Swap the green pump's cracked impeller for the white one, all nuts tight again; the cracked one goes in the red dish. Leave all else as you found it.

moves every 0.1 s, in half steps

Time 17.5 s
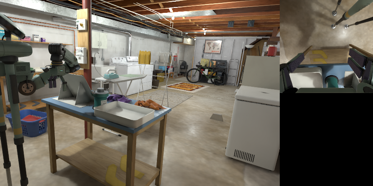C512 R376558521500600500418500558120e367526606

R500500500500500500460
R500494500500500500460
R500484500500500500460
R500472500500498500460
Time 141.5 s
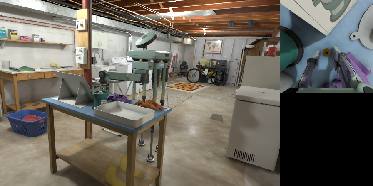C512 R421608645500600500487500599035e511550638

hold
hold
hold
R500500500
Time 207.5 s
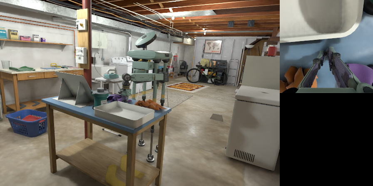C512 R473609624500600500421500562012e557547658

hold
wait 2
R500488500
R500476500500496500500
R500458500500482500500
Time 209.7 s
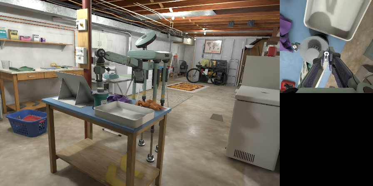C512 R422561595500600501481501402012e495523646

R415508485498426500500
R443524489498440500500
R470530493498458500500
R492522495498478500500
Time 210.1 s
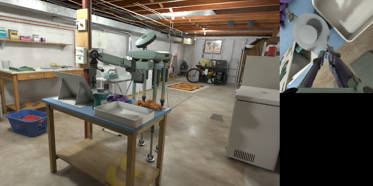C512 R411565594500600500520500402012e481525647

hold
hold
R502502500
hold
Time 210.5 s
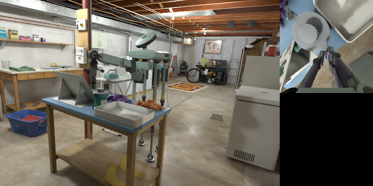C512 R411565593500600500521500402012e481526647

hold
hold
R500512500
R500522500
R500528500
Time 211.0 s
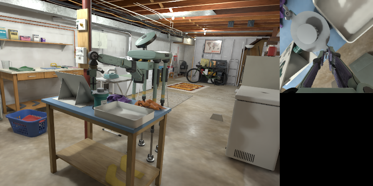C512 R411567594500600500520500402012e482526646

R500526500
R500522500
R500518498500508502500
R500510500500548502500
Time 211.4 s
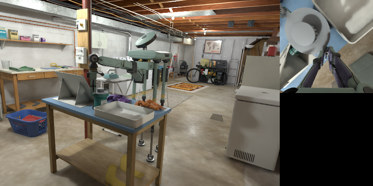C512 R411572593500600500520500402012e484528645

R500504500500594500500
R500504500500618500500
R500504500500624500500
R500504500500624500500
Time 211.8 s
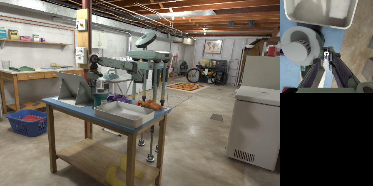C512 R412573593500600500448500414012e484530644

R500504500500626500500
R500504500500624500500
R500502500500624500500
R500502500500624500500
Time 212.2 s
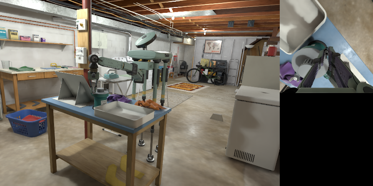C512 R412573593500600500401500486012e484532644

R498502498500622500500
R498500498500626500500
R498500500500614500500
R498500500500574500500
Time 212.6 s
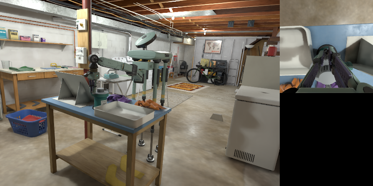C512 R412573593500600500424500565012e484534643

R498500500500530500500
hold
hold
R498500500500498500529
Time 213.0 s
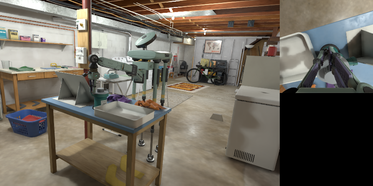C512 R412573593500600500434500575012e484534643

hold
hold
hold
hold
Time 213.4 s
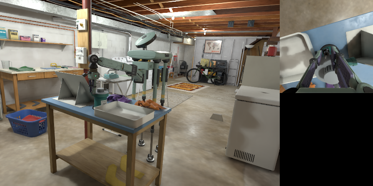C512 R411573593500600500433500575031e483534643

hold
hold
hold
R496500500
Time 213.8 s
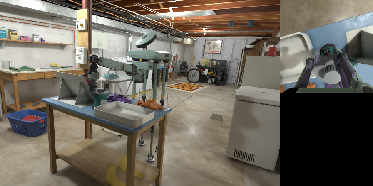C512 R411573593500600500433500574041e483534643

R476498496500490500500
R456498494500480500500
R450498502500474500500
R455500510498472500500
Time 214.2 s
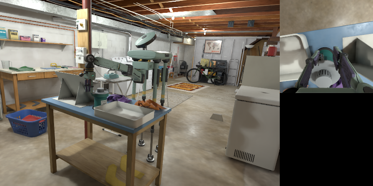C512 R404572593500600501425500566041e474534645

R474500526498472500500
R489500537500474500500
R511500541500472500500
R523498536500472500500
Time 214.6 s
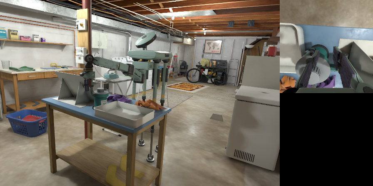C512 R402573599500600500414500550041e476533645

R536498521500472500500
R542500502502474500500
R538502477502472500500
R528502460502472500500
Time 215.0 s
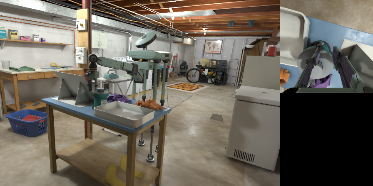C512 R409572600500600500406500533041e485532643

R509500447500472500500
R493500445500474500500
R476500450500474500500
R465502465500474500500
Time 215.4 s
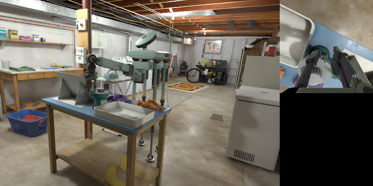C512 R408572589500600501401499511041e476534645

R457502488498472500500
R459500509496474500500
R468500527498474500500
R481500538498474500500
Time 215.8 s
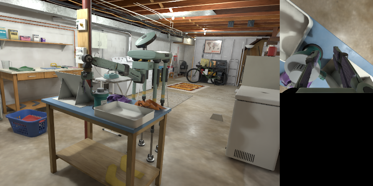C512 R401573591500600500400500492041e466535648

R498500544500472500500
R515498539500474500500
R532498523500472500500
R542500506502472500500
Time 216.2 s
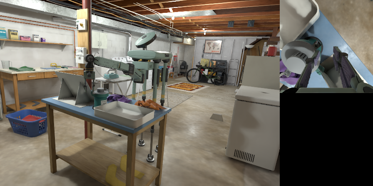C512 R403573597500600499403500475041e477532645

R544500482502472500500
R539500463502474500500
R526500450500474500500
R513500445500472500500
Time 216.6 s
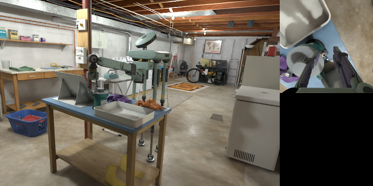C512 R411573590500600500411500455041e481532644

R490500451500474500500
R475502464500474500500
R463502485498474498500
R458502502498472498500
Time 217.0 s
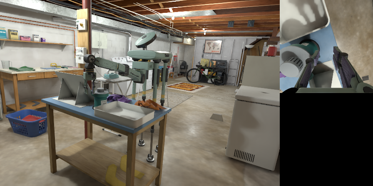C512 R406573584500600501421501438041e465535648

R460500523498474500500
R471500536498474500500
R491498539498474500500
R511498537500472502500
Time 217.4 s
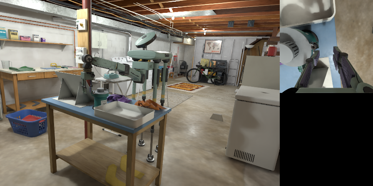C512 R402573590501600499434500424041e466534648

R532500527500472502500
R547500514502472500500
R553500491502474500500
R550500474502474500500
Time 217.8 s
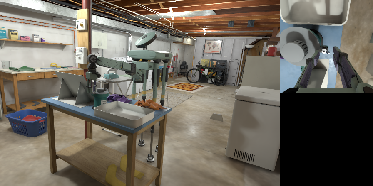C512 R410573592500600500450499413041e481531644

R541500461502472500500
R524500454500472500500
R498500458500474500500
R479500464500474500500
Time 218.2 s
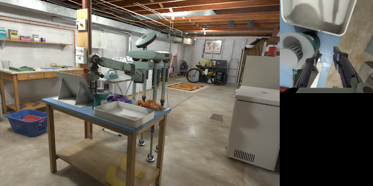C512 R415573585500600500466500406041e479533645

R464502481500474498500
R456502498498474498500
R456502516498472500500
R468500527498472500500
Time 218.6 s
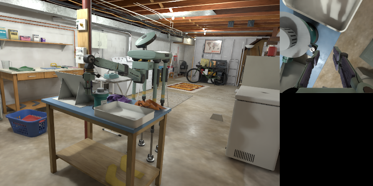C512 R407573583500600501485501401041e464535649

R493498534498474500500
R511498535500476500500
R516500523500484500500
R507500511
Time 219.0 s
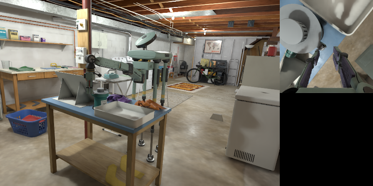C512 R407573589500600499501499400041e475532646

hold
R500500500502500500500
hold
hold
hold
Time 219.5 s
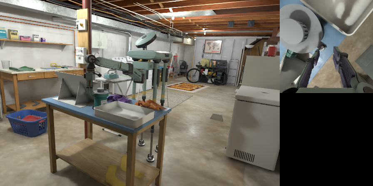C512 R407573590500600500502500400041e475532646

R509500509
R519502516
R523500518
R519500518500506500500
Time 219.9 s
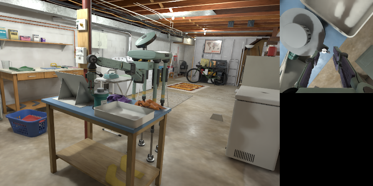C512 R409573591500600500502500400041e481531645

R511502511502540500500
R506502505502578500500
R502502500502598500500
R500500500500600500500
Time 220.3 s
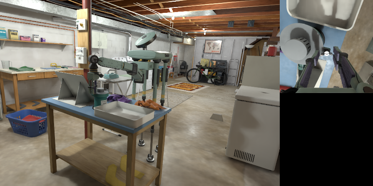C512 R412574593500600500458500409041e484531644

R500498500500602500500
R500500500500602500500
R500502498500602500500
R500500498500604500500
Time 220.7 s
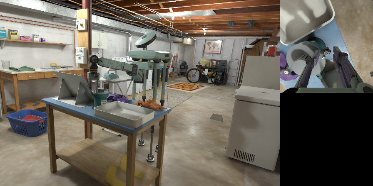C512 R412574593500600500409500459041e484533643

R500500500500604500500
R500500500500596500460
R500500498498560500500
R500500500500524500500
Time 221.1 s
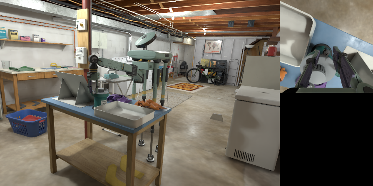C512 R412574593500600500402500521036e484534643

R500500500500504500500
R500500500
hold
hold
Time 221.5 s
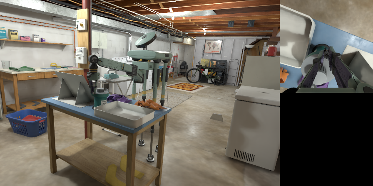C512 R412574593500600500403500523013e484534643

hold
hold
hold
R500500500500508500500
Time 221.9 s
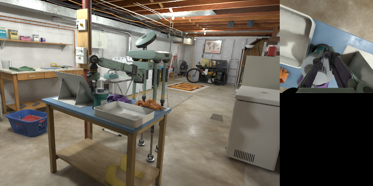C512 R412574593500600500403500523012e484534643

R500500500500546500500
R498500500500590500500
R498500500500612500500
R498500500500618500500
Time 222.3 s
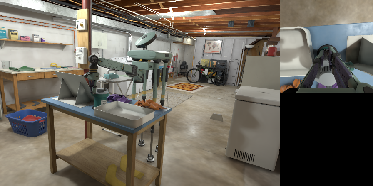C512 R412574593500600500420500560012e484535643

R498500500500618500500
R498500500500618500500
R498500500500618500500
R498500500500620500500
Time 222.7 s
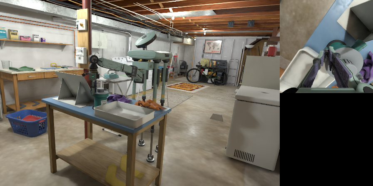C512 R412574593500600500501500600012e483536642

R498500500500620500500
R498500500500614500500
R498500500500592500500
R498500500502564500500
